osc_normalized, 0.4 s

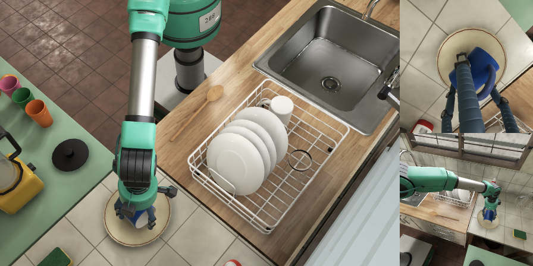R 586 -830 48, -6 -16 -99, -99 12 4, 89. Camera 965 -937 1075, -36 36 -86, 75 66 -3

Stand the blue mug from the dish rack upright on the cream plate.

[0.011, 0.004, 0.101, -0.002, -0.431, 0.031, 0.05]
